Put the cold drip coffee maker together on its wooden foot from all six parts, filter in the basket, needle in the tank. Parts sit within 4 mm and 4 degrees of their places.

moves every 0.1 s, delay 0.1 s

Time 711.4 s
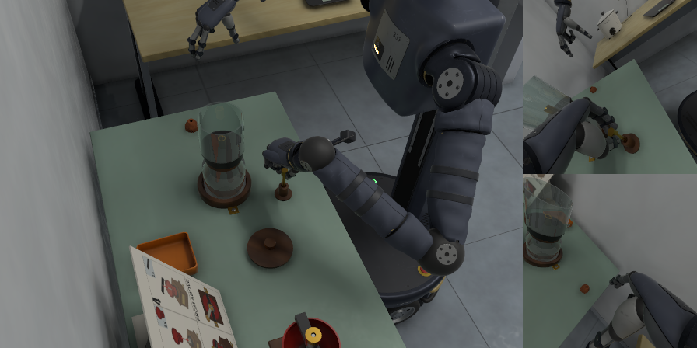C550 R471723539500600500417500445096t515488623i524606624m507607625r490540566l479539560e513688630 L514752462495600507555509417008t516467624i523442625m506443625r490460559l479460554e589736396

L500478500r499499498l500499498
L500475500t499491497
L500470500r500499499l500499499
L500462500i499504498m500505498
L500454500r500498499
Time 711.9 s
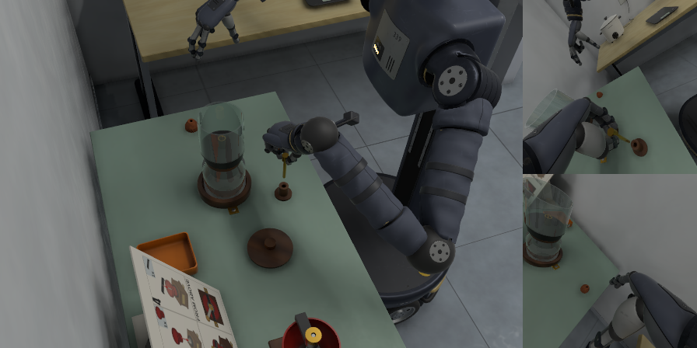C550 R471723539500600500417500445096t515488623i524606624m507607625r490540566l479539560e513688630 L514735462495600507555509417008t515466624i523443625m506443626r490458557l478459551e580730394

L500450500
L500449500
L500448500
L500448500
L499449501
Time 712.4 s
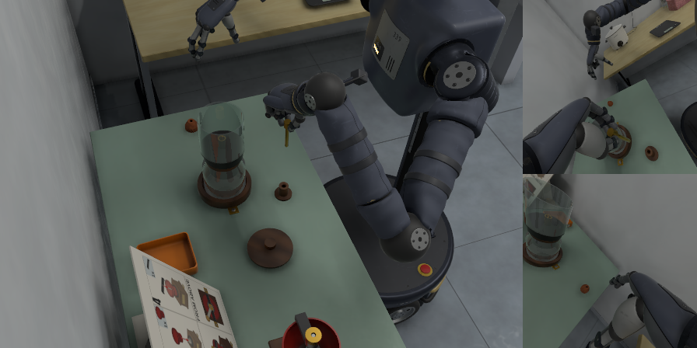C550 R471723539500600500417500445096t515488623i524606624m507607625r490540566l479539560e513688630 L514706462495600507555509417008t515466624i523443625m506443626r490457556l478458551e565715394

L496450501
L488452502
L478456503e473463510
L466467505e477465511
L457477507t500490497m500506497e477475516
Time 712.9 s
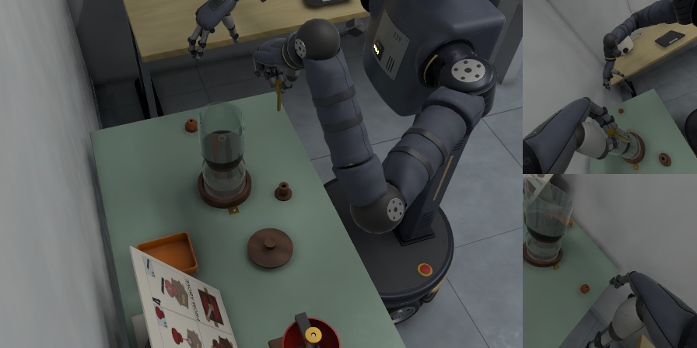C550 R471723539500600500417500445096t515488623i524606624m507607625r490540566l479539560e513689630 L505682463496600507555508417008t515466624i523443625m506443626r490457556l478458551e550696398

L452488507t500489497i500505499e476485521
L450497508e478488521
L449502508e479492523
L452505507e481492522
L465519505e490504513
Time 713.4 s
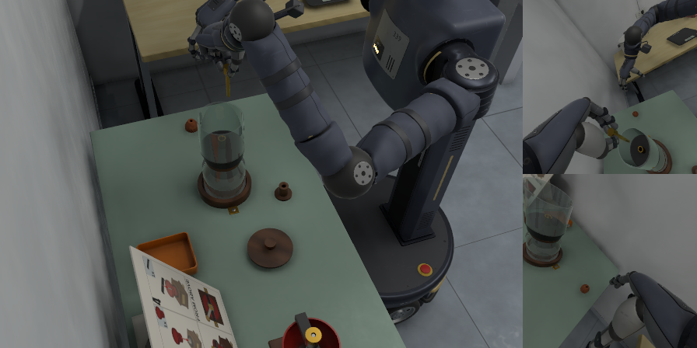C550 R471723539500600500417500445096t515488623i524606624m507607625r490540566l479539560e513688630 L478679467496600507555508417008t515466624i524443625m506443625r490457556l478458551e537688411

L480535502
L492538500t500491498i499503499
L499536499t500492498m500505498
L500533500t500493498
L500531501
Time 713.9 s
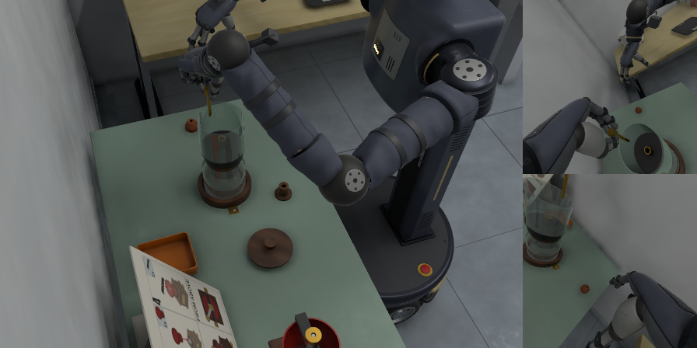C550 R471723539500600500417500445096t515488623i524606624m507607625r490540566l479539560e513688630 L472698468495600507555509417008t515467624i524443625m506443625r490457556l478458551e539700410

L500527501
L501522499
L501512499
hold
L500500501
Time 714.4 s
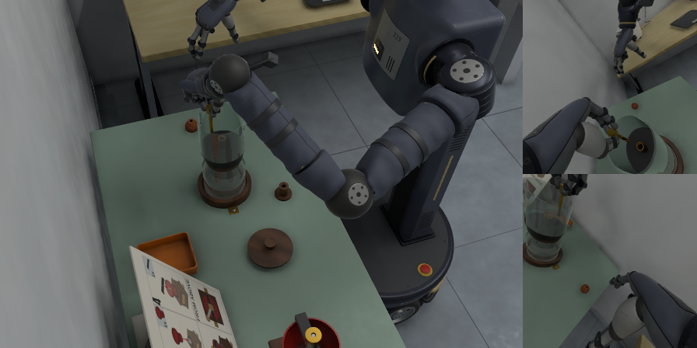C550 R471723539500600500417500445096t515488623i524606624m507607625r490540566l479539560e513688630 L472708468495600507555509417008t515467624i524443625m506443625r490457556l478458551e541706409

hold
hold
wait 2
L508503498499500497500
L515506497498500495500
L512506497
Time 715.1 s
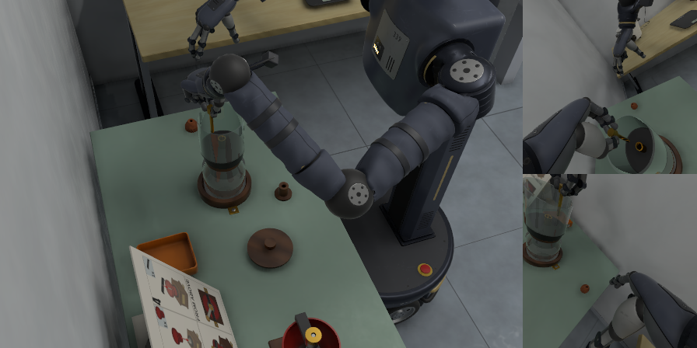C550 R471723540500600500417500445096t515488623i524606624m507607625r490540566l479539560e513688630 L475709468498600506555506417008t515467624i524443625m506443625r490457556l478458551e542707408

L505505498500500498500
L501505499
L500506500
L500510500
L501514500
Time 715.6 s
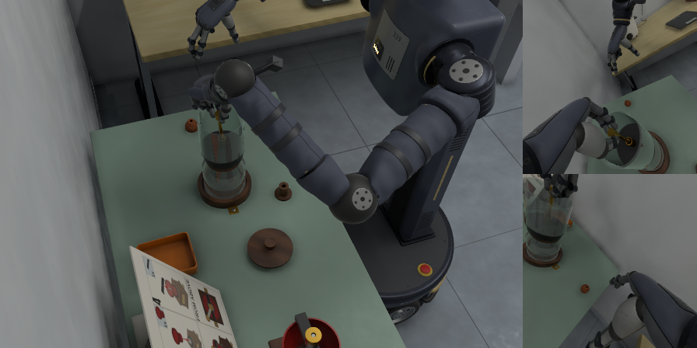C550 R471723539500600500417500445096t515488623i524606624m507607625r490540566l479539560e513688630 L477712467501600506555504417008t515467624i524443625m506443625r490457556l478458551e544709407

L501513500
L500510500
L500506500
hold
hold
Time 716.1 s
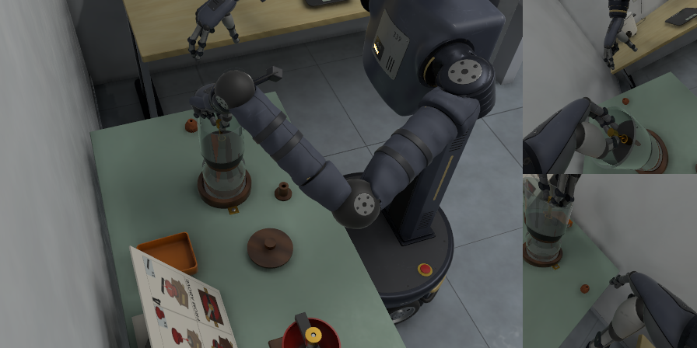C550 R471723539500600500417500445096t515488623i524606624m507607625r490540566l479539560e513688630 L477718467501600506555504417008t515467624i524443625m506443625r490457556l478458551e545711407

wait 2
Lt500496499i500501499m500503499
Lt500501500i500501500m500501500
Lt500502500i500498500m500498500
Lt500503500i500497500m500497500
Lt500503500i500496500m500496500
Lt500504500i500494500m500493500r500501502l500501501
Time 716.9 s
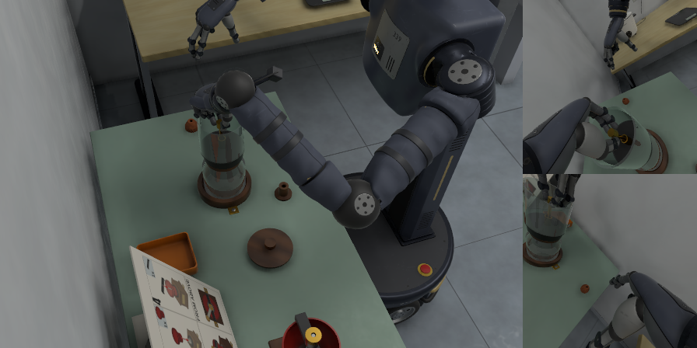C550 R471723539500600500417500445096t515488623i524606624m507607625r490540566l479539560e513688630 L477718467501600506555504417014t515470625i524441625m506441626r490457556l478458551e545711407

Lt500502500i500495500r500500504l500501504
Lr500501503l500501503
Lr500502506l501501505
Lr500502505
L500494500r500501505l501501504
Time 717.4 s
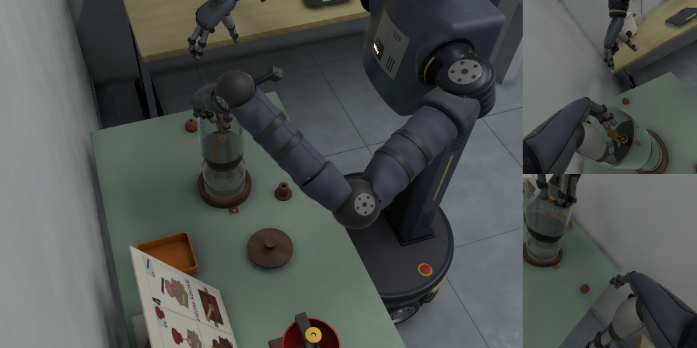C550 R471723539500600500417500445096t515488623i524606624m507607625r490540566l479539560e513688630 L477718467501600506555504417022t515472625i524435625m506435626r490459562l479460556e545711407

L500482500r500500502l500500502
L501472500499500501500r500500502
L502467499l500500501
L506466491499498501500t500508500i500491500m500492500
L514469478498495502500t500510500i500489500m500489500
